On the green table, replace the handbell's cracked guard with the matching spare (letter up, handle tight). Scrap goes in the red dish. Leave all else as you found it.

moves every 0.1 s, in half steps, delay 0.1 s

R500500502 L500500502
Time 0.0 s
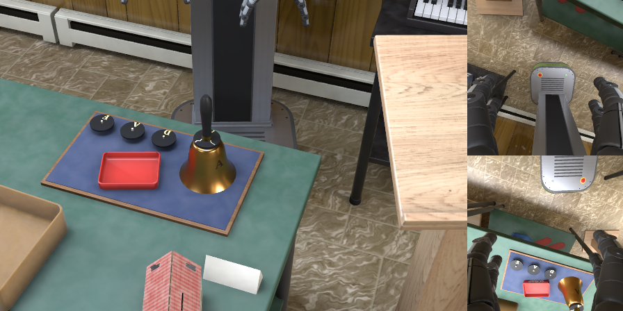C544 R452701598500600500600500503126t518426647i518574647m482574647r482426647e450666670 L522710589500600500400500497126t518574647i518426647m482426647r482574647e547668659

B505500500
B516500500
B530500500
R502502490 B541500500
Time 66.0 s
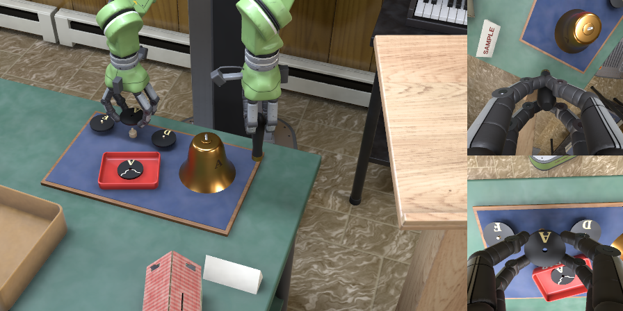C544 R442742537500600500595500468039t519472646i518528646m482529646r482471646e449686614 L511706489500600500488500599000t519504646i518495646m482495646r482505646e530648564

R577454453
R580458450
R581458448
R583462448
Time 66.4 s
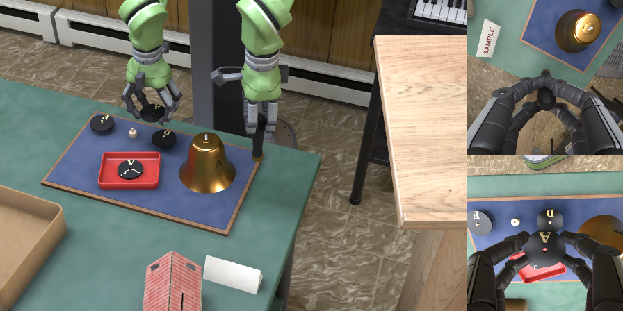C544 R456732527500600500595500468039t519472646i518528646m482529646r482471646e453681603 L511706489500600500488500599000t519505646i518495646m482495646r482505646e530648564

R585470449
R585484449498500500500
R583496448
R570508457
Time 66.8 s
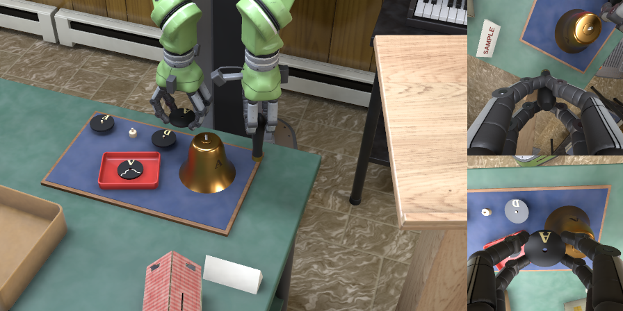C544 R474726516500600500595501468039t519472646i518528646m482529646r482471646e460675591 L511706489500600500488500599000t519505646i518495646m482495646r482505646e530648564

R550514471
R526512486
hold
hold
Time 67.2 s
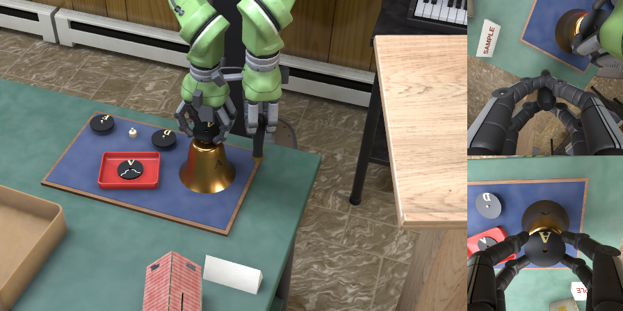C544 R485728509499600500595501468039t519472646i518528646m482529646r482471646e465671583 L511707489500600500488500599000t519504646i518495646m482495646r482505646e530648564

hold
hold
hold
R500500502
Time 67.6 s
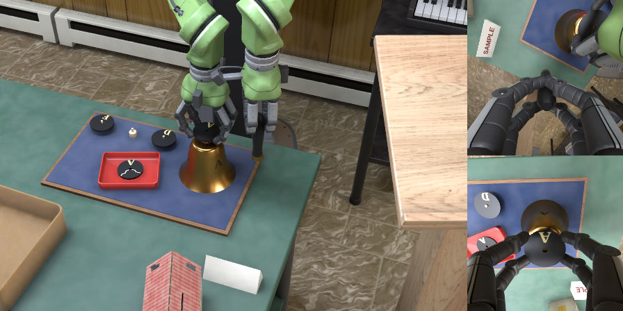C544 R485728509500600500595500468039t519472646i518528646m482529646r482471646e465672584 L511706489500600500488500599000t519504646i518495646m482495646r482505646e530648564

hold
hold
hold
R499500504
R499502504
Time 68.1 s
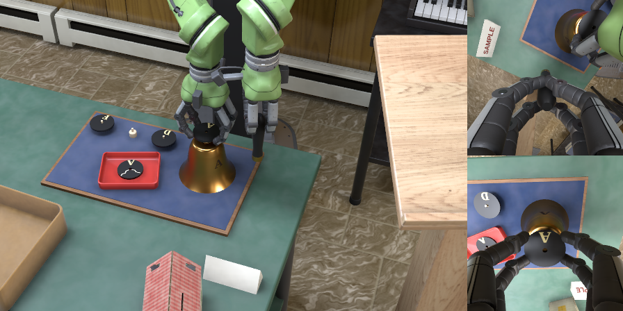C544 R485729509500600500595500468039t519472646i518528646m482529646r482471646e465672584 L511706489500600500488500599000t519504646i518495646m482495646r482505646e530648564

R499506504
R500508502
R500510502
R500512502
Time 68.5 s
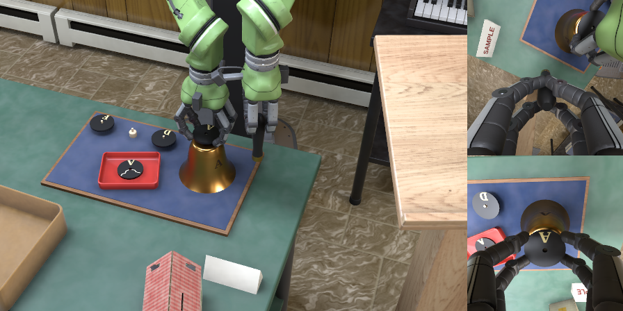C544 R485730509500600500595500468039t519472646i518528646m482529646r482471646e465672584 L511706489500600500488500599000t519505646i518495646m482495646r482505646e530648564

R499512504
R501508504
R501504502
hold
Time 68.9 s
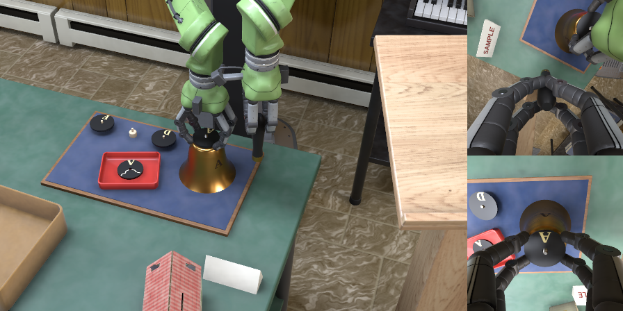C544 R485733509500600500595500468039t519472646i518528646m482529646r482471646e465673584 L511706489500600500488500599000t519505646i518495646m482495646r482505646e530648564

R500498502
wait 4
R499498504
hold
hold
hold
R501498504498500501500t499506499i500492498m500491498r500510498
R501498504496498501500t500501500i500499500m500499500r500501500
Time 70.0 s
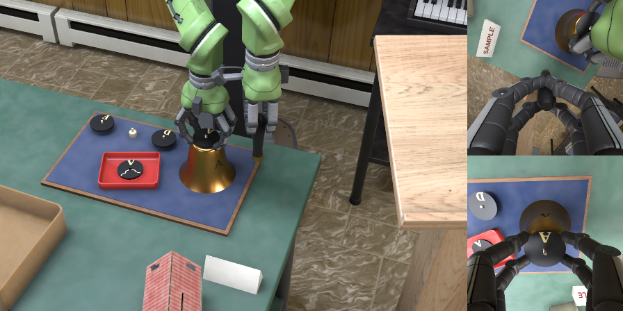C544 R485733509500600500595500468039t519472646i518528646m482529646r482471646e465673584 L511706489500600500488500599000t519504646i518495646m482495646r482505646e530648564

Rt500499500i500501500m500501500r500499500
R500496502t500498500i500501500m500501500r500499500
Rt500498500i500502500m500501500r500498500
Rt500497500i500502500m500502500r500498500
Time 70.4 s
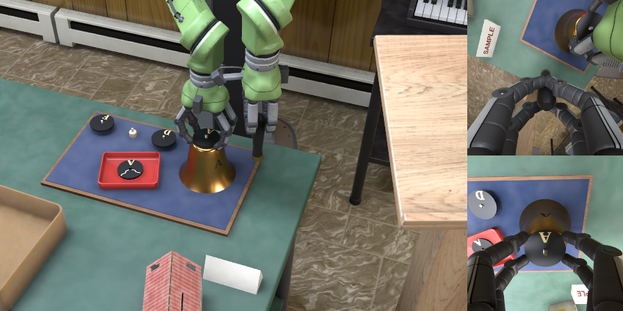C544 R485733509500600498595500469043t519470646i518530646m482531646r482469646e465674585 L511706489500600500488500599000t519504646i518495646m482495646r482505646e530648564

Rt500490500i500510500m500509500r500491500
Rt499485500i500515500m500515500r500486500
Rt499482500i500519500m500518500r500482500
R501498504498500501500t499482500i500519500m500519500r500482500
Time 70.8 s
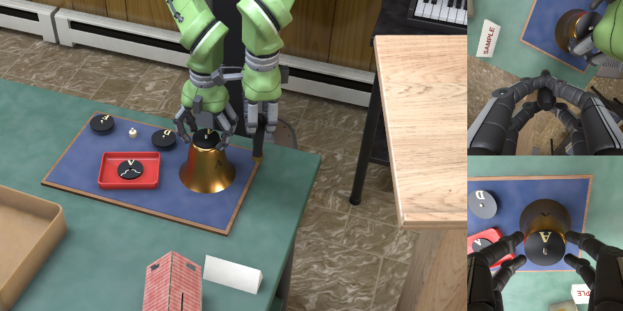C544 R485733509500600498595500469060t519461646i518538646m482538646r482462646e465674585 L511706489500600500488500599000t519504646i518495646m482495646r482505646e530648564

R501498504489498503500t500485500i500516500m500515500r500485500
R501498504479494503500m500510500r500490500
R501496506470490505500
R501494506466490506500
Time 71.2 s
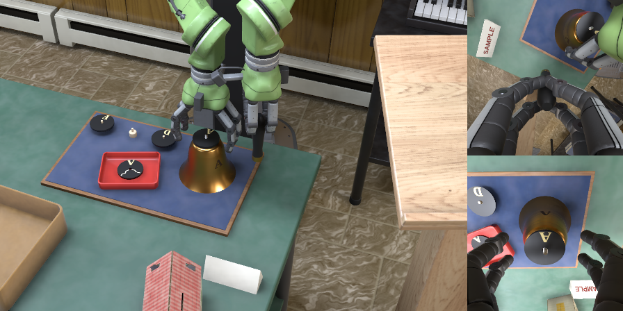C544 R485733509498600491596499470099t518442646i518557646m482557647r482443647e464677589 L511706489500600500488500599000t519504646i518495646m482495646r482505646e530648564

R501498506465490508500
R501504506466490506500
R501510504464490506500
R501514504463490507500
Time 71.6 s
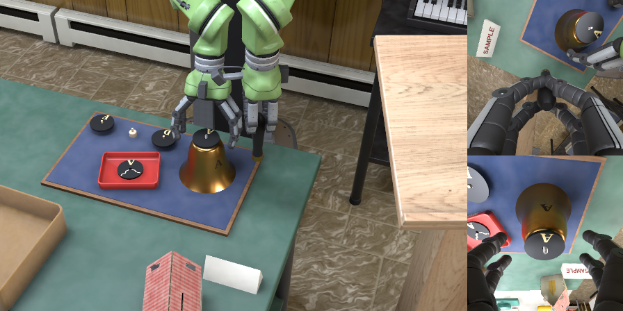C544 R485732509495594467598497478102t519441646i518559646m482559647r482441647e463685602 L511706489500600500488500599000t519505646i518495646m482495646r482505646e530648564

R501518504463490507500
R501524506464490506500
R501530506464490506500
R499534506463490507500
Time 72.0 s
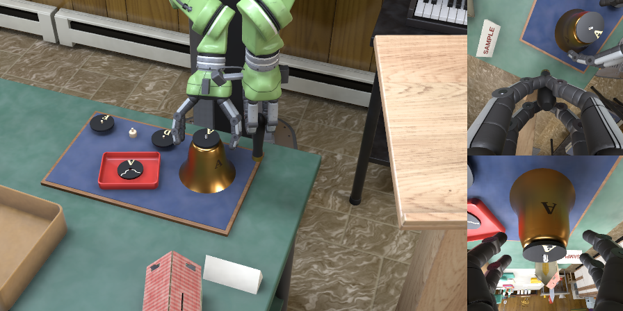C544 R485736509495582444599497486102t519441646i518559646m482559647r482441647e459691616 L511706489500600500488500599000t519505646i518495646m482495646r482505646e530648564

R499534504463490507500
R501534506466490506500
R501528504470490505500
R499522504476492504500
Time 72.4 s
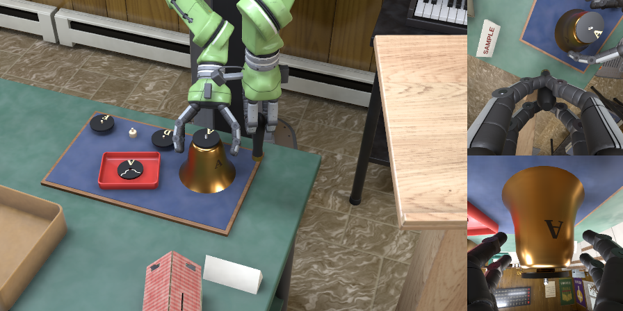C544 R485742509496566425600499493102t519441646i518559646m482559647r482441647e455696626 L511706489500600500488500599000t519504646i518495646m482495646r482505646e530648564

R500510502
hold
hold
hold
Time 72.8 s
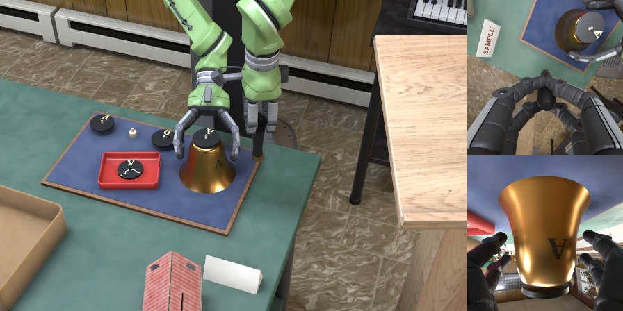C544 R485745509497557418600500497102t519441646i518559646m482559647r482441647e454697629 L511706489500600500488500599000t519505646i518495646m482495646r482505646e530648564

R501500502t500510500i500494500m500495500r500505500 L478498521
Rt500515500i500488500m500489500r500511500 L453496542500498500500
Rt500514500i500487500m500488500r500512500 L433496556t499475485i500535476m500535476r500465476
Rt500504500i500487500m500488500r500512500 L424496560
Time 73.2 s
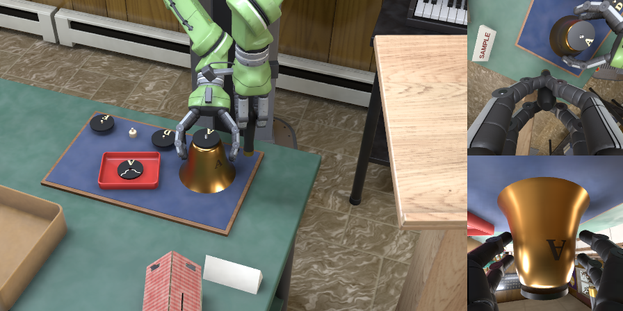C544 R485745509497558418600500497085t519450646i518552646m482553647r482447647e454697629 L505706494500600500487500599000t519505646i518495646m482495646r482505646e528652567

Rt500493500i500499500m500494500r500506500 L421498561500498500500t500472481i500538471m500538471r500462471
Rt500502501i500485500m500489500r500511500 L426498560t500469478i500541466m500541466r500459466
Rt500513500i500472497m500478497r500522497 L440498551t500468477i500543464m500543464r500457464
Rt500524499i500462494m500468494r500532494 L458498537
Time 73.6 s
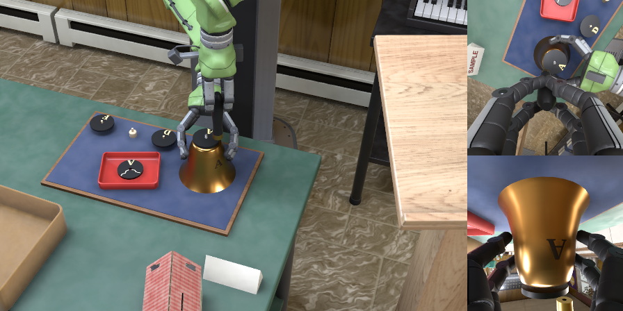C544 R485745509497557418600500497082t519449647i518548646m482543647r482456647e454697629 L489706505500600499486501599000t519504646i518495645m482496646r482505646e521659574

Rm500471494 L476502521
Rm500473495 L492508508
Rt500521498i500466494
L503500503
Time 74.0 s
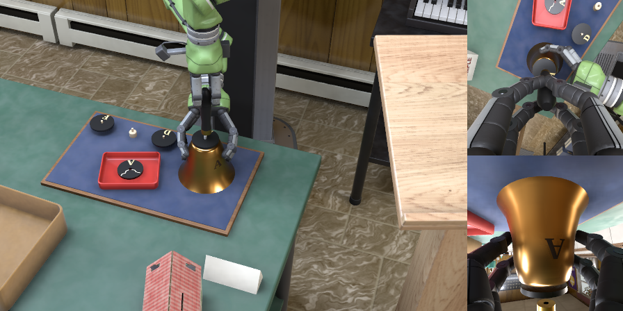C544 R485745508497558418600500497079t519451647i518546646m482540647r482457647e454697629 L485707509500600500486500599000t519504646i518495645m482496646r482505646e518661577

hold
hold
hold
hold
L498500501
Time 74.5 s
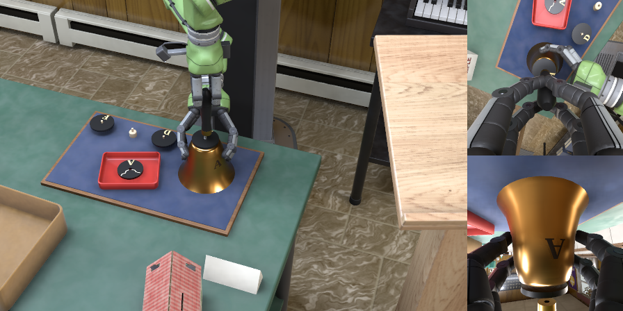C544 R485745508497558418600500497079t519451647i518546646m482540647r482457647e454697629 L485707509500600500486500599000t519504646i518495645m482496646r482505646e518661577

L496502499
L498504501
L501506502
L501506504
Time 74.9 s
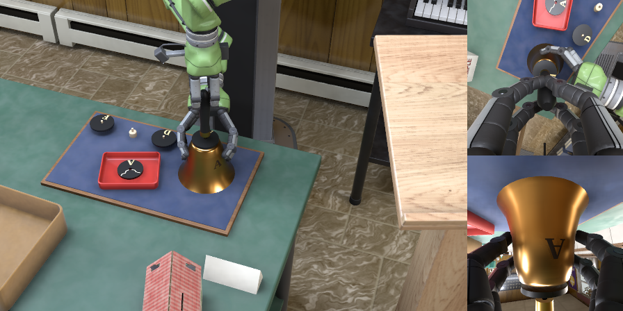C544 R485745508497558418600500497079t519451647i518546646m482540647r482457647e454697629 L484708508500600500486500599000t519504646i518495645m482496646r482505646e518660576

L501504502
hold
hold
L501498504t499469477
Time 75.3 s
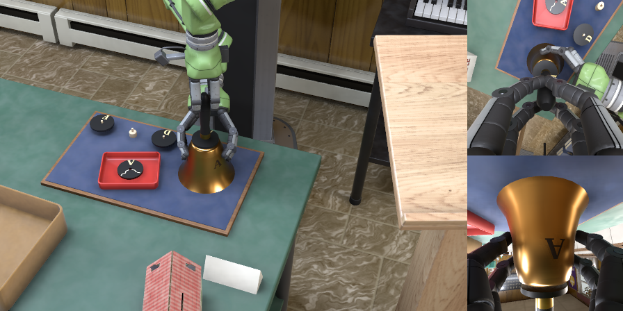C544 R485745509497558418600500497079t519451647i518546646m482540647r482457647e454697629 L484710508500600500486500599000t519504646i518495645m482496646r482505646e518661577

hold
hold
L501500504500504500500
L501500504500508500500
L501500504500524500500
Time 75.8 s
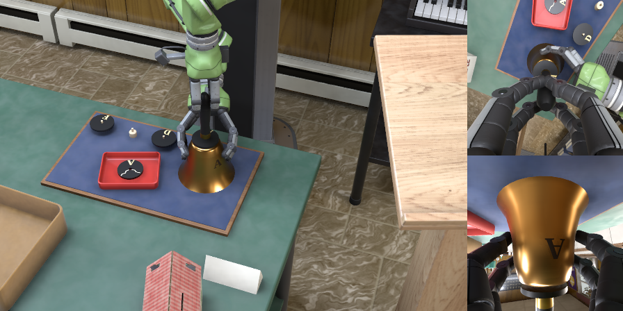C544 R485745509498558418600500497079t519451647i518546646m482540647r482457647e454697629 L484710508500600500488500599000t519504645i518495645m482496646r482505646e518661577

L501500504500542500500
L501500504500572500500
L501500504500598500500
L501500504500612500500
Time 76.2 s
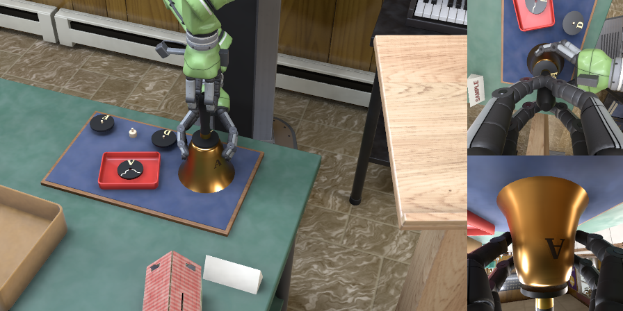C544 R485745509498558418600500497079t519451647i518546646m482540647r482457647e454697629 L484710509500600500526500597000t519504645i518495645m482496646r482505646e518661577

L501500502500614500500
R502500500 L501500502500614500500
L501500502500614500500
L501500502500616500500
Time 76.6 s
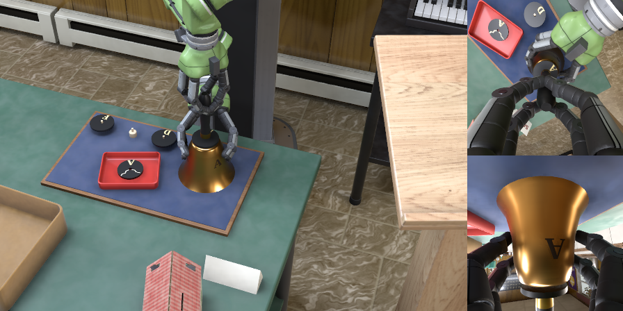C544 R485745509497558418600500497079t519451647i518546646m482540647r482457647e454697629 L484710509500600500588500548000t519504645i518495645m482496645r482505646e518660577

L501500502500614500500
L503500503500614500500
L504500501500614500500
L502500500498616500500
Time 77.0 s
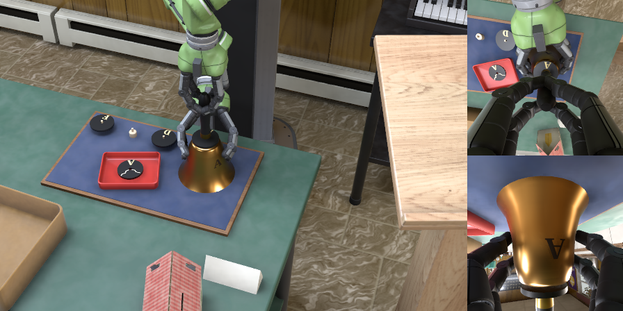C544 R485745509497558418600500497079t519451647i518546646m482540647r482457647e454697629 L484710509500600500595500469000t519504645i518495645m482496645r482505646e518659577

L502498500498616500500
L502498500500614500500
L502500500500614500500
L502498500498614500500
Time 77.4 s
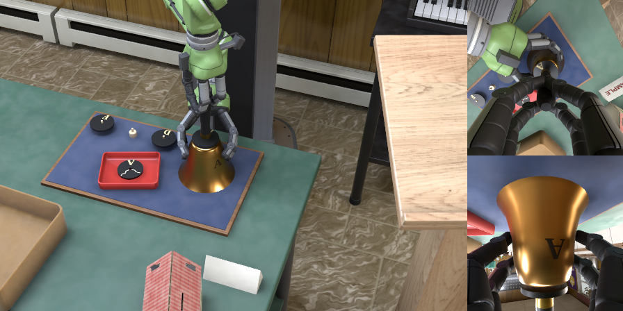C544 R485745509497558418600500497079t519451647i518546646m482540647r482457647e454697629 L484710509500600500543500410000t519504645i518495645m482496646r482505646e518658577

L502498500498614500500
L500500500500614500500
L500498500500614500500
L500498500500616500500
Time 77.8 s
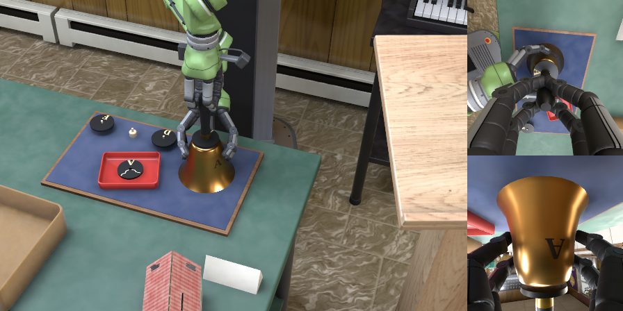C544 R485745509497558418600500497079t519451647i518546646m482540647r482457647e454697629 L484710509500600500463500407000t519504645i518495646m482496646r482505645e518656578

L500498502498614500500
L500498502498614501500
L500498502500616502500
L500498502500616500500
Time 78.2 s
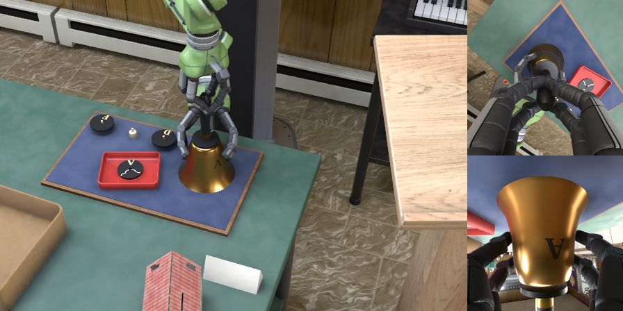C544 R485745509497558418600500497079t519451647i518546646m482540647r482457647e454697629 L484710509500600500407500463000t519504645i518495646m482496646r482505646e519654578

L500498502500614500500
L498498501500614500500
L500498502500614500500
L500498502500616502500
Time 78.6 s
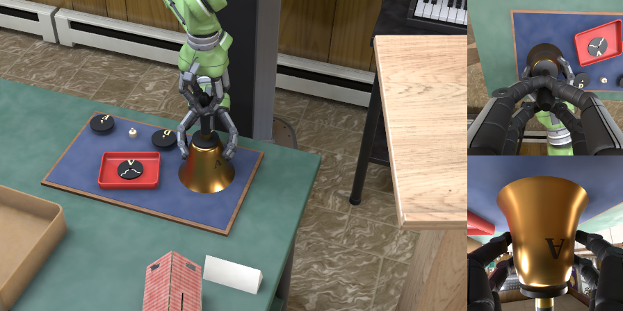C544 R485745509497558418600500497079t519451647i518546646m482540647r482457647e454697629 L484710509500600500409500542000t519504645i518495646m482496646r482505646e519650578

L499498504500608502500
L499498504498570500500
hold
L500498502500504500500
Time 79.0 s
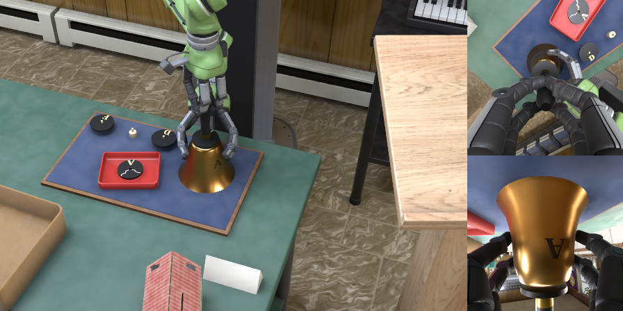C544 R485745509497558418600500497079t519451647i518546646m482540647r482457647e454697629 L484710509500600499450501587000t519504645i518495646m482496646r482505646e519648578

hold
hold
L499500504500496500500t499470478i500543465m500542465r500458465
L499502504500494500500t499478486i500533477m500533477r500467477
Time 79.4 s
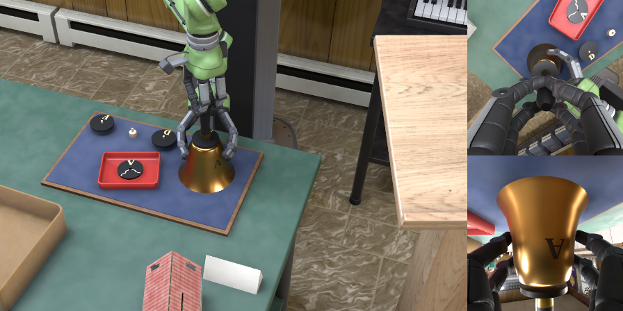C544 R485745509497558418600500497079t519451647i518546646m482540647r482457647e454697629 L484710508500600500450500587000t519504645i518495646m482496646r482505646e519647578

L499502504500486500500t500496496i500511493m500510493r500489493
L499502504500474500500t500509501i500493501m500492501r500507501
L499502504500440500500t500510501i500491501m500491501r500510501
L499502504500406502500
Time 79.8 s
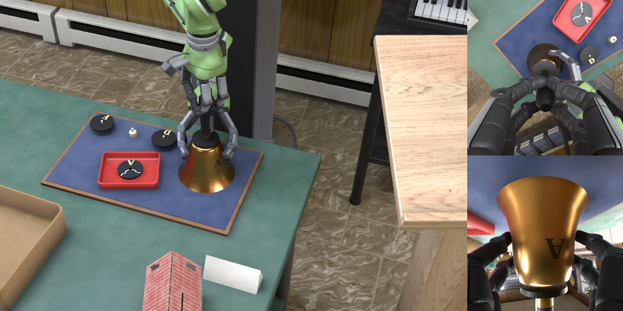C544 R485745509497558418600500497079t519451647i518546646m482540647r482457647e454697629 L484710509500600500439500579000t519509645i518494645m482492645r482506645e519648578

L501500502500386502500i500493501m500494501r500507501
L503500503500382500500m500497500r500502500
L502498500500384500500i500499500m500499500
L501498502500384500500
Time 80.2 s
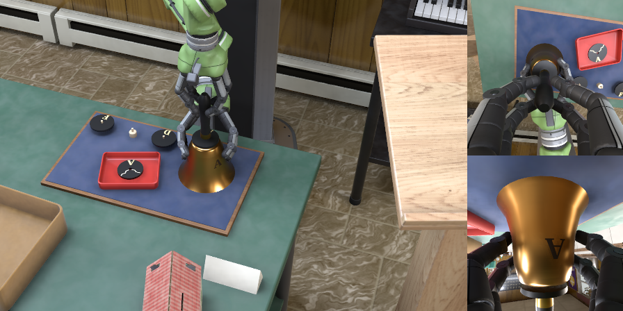C544 R485745509497558418600500497079t519451647i518546646m482540647r482457647e454697629 L484711509500600500401500512013t519514646i518485646m482485647r482514646e519651578

L501498502500384500500
L501498502500384500500
L501498502500384500500
L501498502500384500500
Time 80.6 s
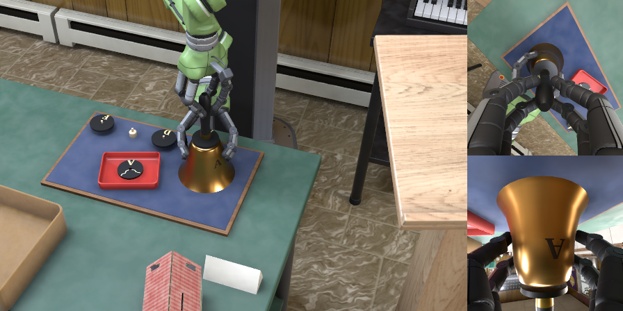C544 R485745509497558418600500497079t519451647i518546646m482540647r482457647e454697629 L484710509500600500424500435013t519515646i518485646m482486647r482514646e518654578

L501498502500382500500
L502500500500384500500
L501498502500384500500
L503498503500384500500
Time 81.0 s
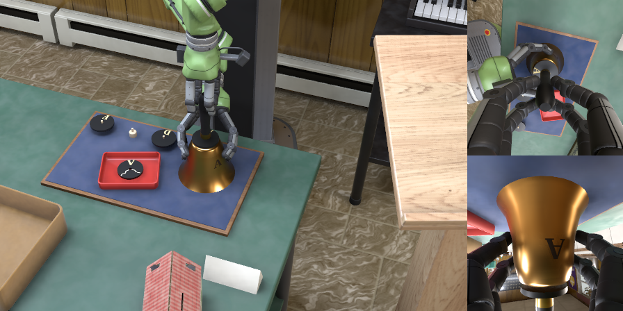C544 R485745509497558418600500497079t519451647i518546646m482540647r482457647e454697629 L484711509500600500496500400013t519515646i518485646m482486647r482514646e518657578

L501500502500384500500
L501500502500384502500
L501498502500384502500
L503498503500384500500
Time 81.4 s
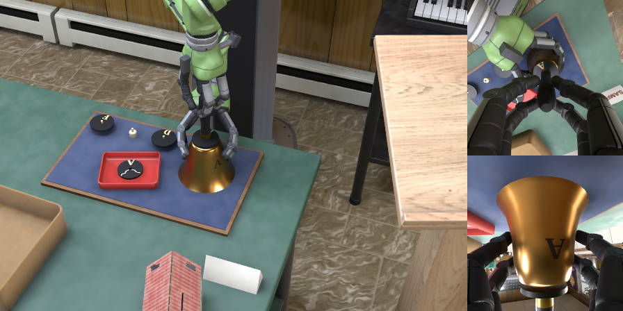C544 R485745509497558418600500497079t519451647i518546646m482540647r482457647e454697629 L484711509500600500571500430013t519515646i518485646m482486647r482514646e518659578

L502498500500384500500
L501498502500382500500
L501498502500382500500
L501498502500384500500
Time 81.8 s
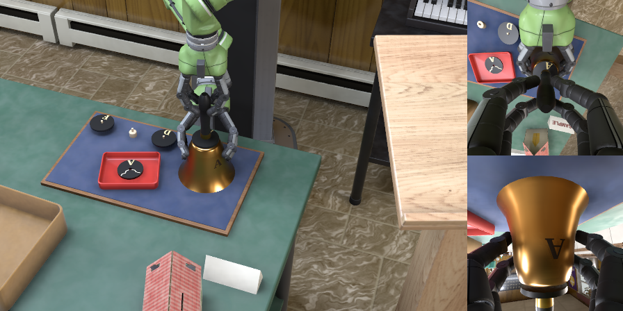C544 R485745509497558418600500497079t519451647i518546646m482540647r482457647e454697629 L484710509500600500600500505013t519515646i518485646m482486647r482514646e518660577

L501500502500384502500
L501498502500384502500
L501498502500384500500
L502498500500384500500
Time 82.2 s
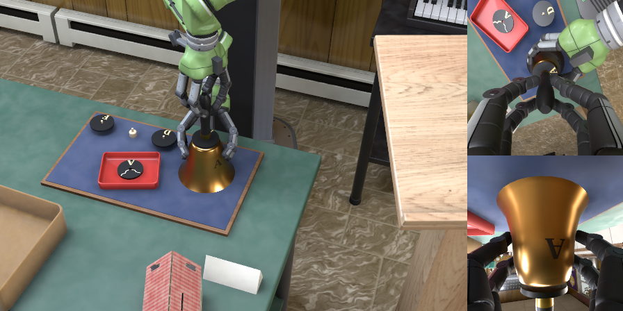C544 R485745509497558418600500497079t519451647i518546646m482540647r482457647e454697629 L484710509500600500564500577013t519515646i518485646m482486647r482514646e518661577

L502500500500384500500
L503498503500390502500
L503498503500430502500
L503500503500472500500
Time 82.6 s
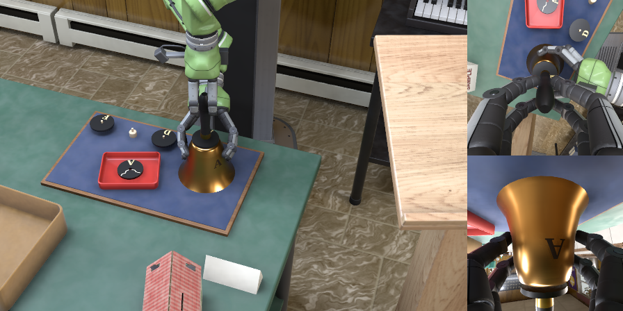C544 R485745509497558418600500497079t519451647i518546646m482540647r482457647e454697629 L484710509500600500491500600013t519515646i518485646m482486647r482514646e518661577

hold
hold
Lt500497500i500502500m500503500r500498500
Lt500495500i500504500m500505500r500496500
L501498502i500504500r500496500
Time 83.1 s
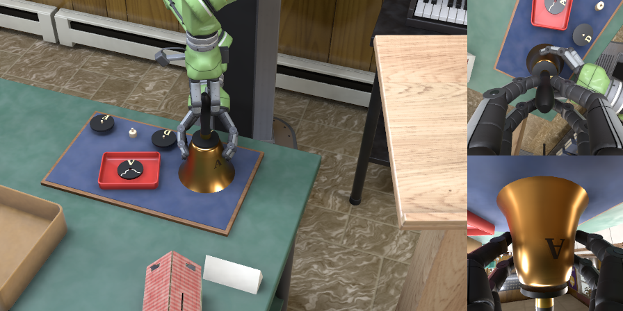C544 R485745509497558418600500497079t519451647i518546646m482540647r482457647e454697629 L484711509500600500486500599011t519513646i518486646m482487647r482514646e518661577

Lt500495500i500505500m500505500r500496500
Lt500495500i500505500m500505500r500495500
Lt500495500i500505500m500505500
Li500505500m500505499r500495500
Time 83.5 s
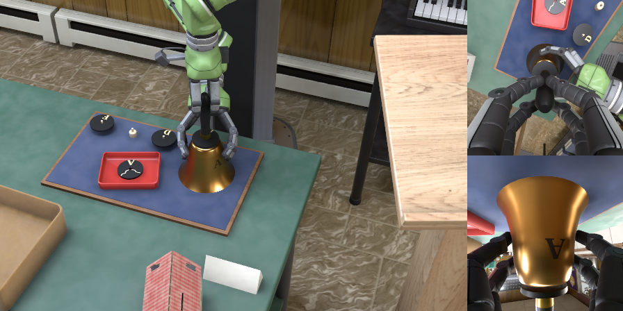C544 R485745509497558418600500497079t519451647i518546646m482540647r482457647e454697629 L484711509500600500486500599000t519507647i518491647m482491647r482509647e518661577

L501498502500508500500t500495497i500508496m500509495r500492496
L501500502500524500500t500487492i500520489m500521488r500480489
L501500502500560500500t500478487i500531480m500532480r500469480
L501498502500594500500t500476486i500534478m500534478r500467478
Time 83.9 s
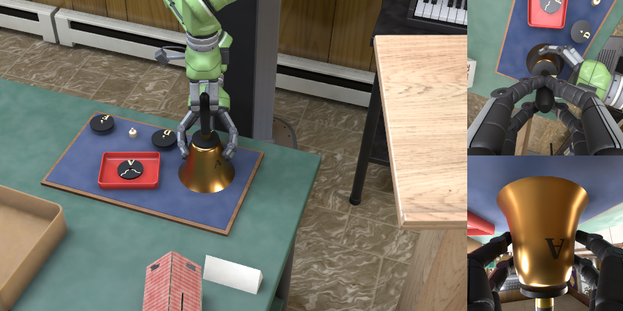C544 R485745509497558418600500497079t519451647i518546646m482540647r482457647e454697629 L484711509500600500498500600000t519505645i518494646m482495645r482506645e518661577

L500496502500612500500t499475485i500535476m500535476r500465477
L500496502500616500500t499473482i500539471m500538472r500462472
L499496504500618500500t499471479i500542466m500541467r500459467
L501496504500618500500t500469478i500544464m500542465r500457465
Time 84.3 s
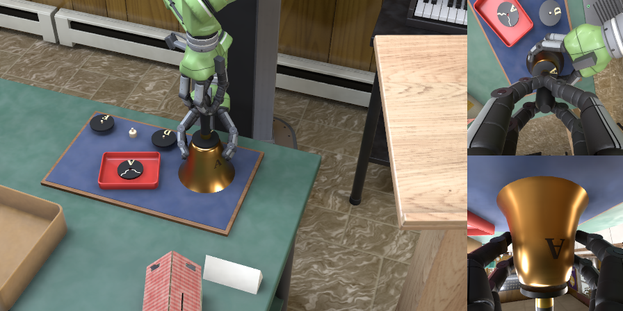C544 R485745509497558418600500497079t519451647i518546646m482540647r482457647e454697629 L484711509500600500569500572000t519503645i518494646m482496645r482506645e518661577

L501496502500618500500
L501496502500616500500
L500496502500616500500t499470478
L501496504500616500500
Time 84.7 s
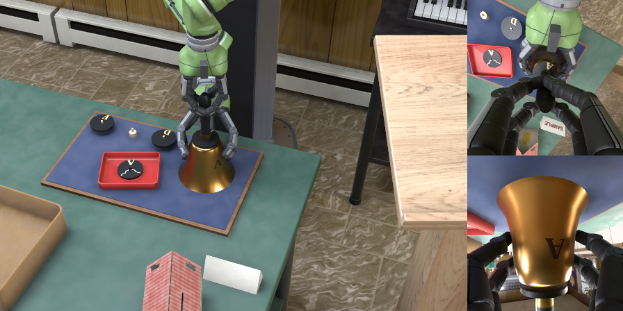C544 R485745509497558419600500497079t519451647i518546646m482540647r482457647e454697629 L484711509500600500600500497000t519503645i518494646m482497645r482506645e518660577

L501496504500616500500
L501496502500618500500
L501496502500618500500
L501496502500616500500
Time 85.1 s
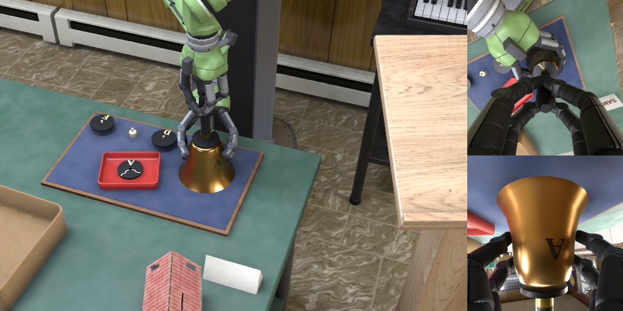C544 R485745509497558419600500497079t519451647i518546646m482540647r482457647e454697629 L484711509500600500565500424000t519503645i518494646m482497645r482506645e518659577

L500496502500616500500
L500496502500616500500
L501496502498618501500
L501496502498618501500
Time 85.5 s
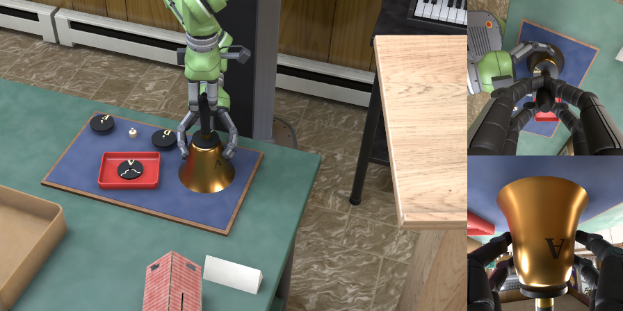C544 R485745509497558418600500497079t519451647i518546646m482540647r482457647e454697629 L484711509500600500488500401000t519503645i518494646m482497645r482506645e518656577

L500496502500618500500
L500496502500616500500
L500496502500616500500
L501496502500616500500
